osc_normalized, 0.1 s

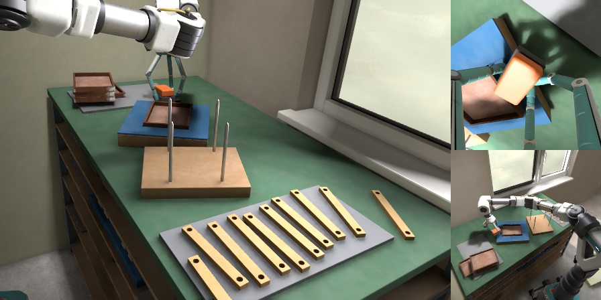R 532 -513 858, -22 -3 -97, 42 -90 -7, 35, tips 0 -44 199, 5 13 194, -4 13 194. Base. Camera -731 -482 1290, 88 -17 -44, -15 -99 8

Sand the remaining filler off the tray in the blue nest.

[-0.058, 0.047, 0.003, 0.000, 0.000, 0.000, 0.77, 0.000, 0.000, 0.000, 0.000, 0.000, 0.000, 0.000, 0.000, 0.000, -0.001, -0.002, 0.000]
